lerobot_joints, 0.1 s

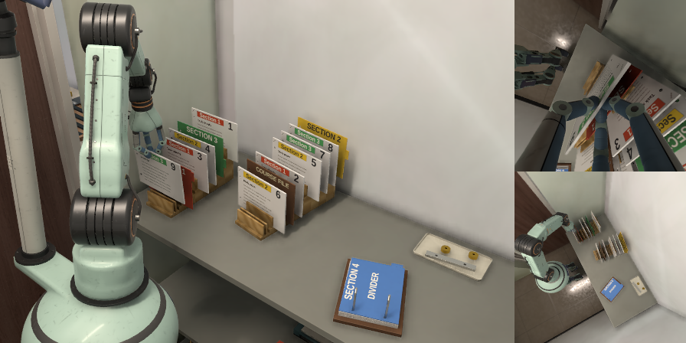R joints -40 16 111 -9 46 46, 350 284 194, 6 0 -100, 100 -1 6, 0, tips 0 -9 146, 5 5 145, -6 5 144. Torso joints 300. Base. Camera -505 -769 949, 67 52 -53, 61 -79 0
{"j1.pos": -40.2, "j2.pos": 15.9, "j3.pos": 110.8, "j4.pos": -8.5, "j5.pos": 46.2, "j6.pos": 46.2, "grip.pos": 0, "thumb_x.pos": 0.0, "thumb_y.pos": -9.5, "thumb_z.pos": 145.6, "index_x.pos": 5.3, "index_y.pos": 5.1, "index_z.pos": 145.0, "middle_x.pos": -5.9, "middle_y.pos": 5.1, "middle_z.pos": 143.8, "t1.pos": 300.0, "forward.pos": 0.0, "left.pos": 0.0, "turn_left.pos": 0.0}

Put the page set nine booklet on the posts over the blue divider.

{"j1.pos": -38.4, "j2.pos": 13.5, "j3.pos": 108.9, "j4.pos": -8.8, "j5.pos": 54.5, "j6.pos": 40.9, "grip.pos": 15, "thumb_x.pos": 0.0, "thumb_y.pos": 14.5, "thumb_z.pos": 129.6, "index_x.pos": -18.7, "index_y.pos": -13.9, "index_z.pos": 122.0, "middle_x.pos": 16.1, "middle_y.pos": -11.9, "middle_z.pos": 124.8, "t1.pos": 299.9, "forward.pos": 0.0, "left.pos": 0.0, "turn_left.pos": 0.0}
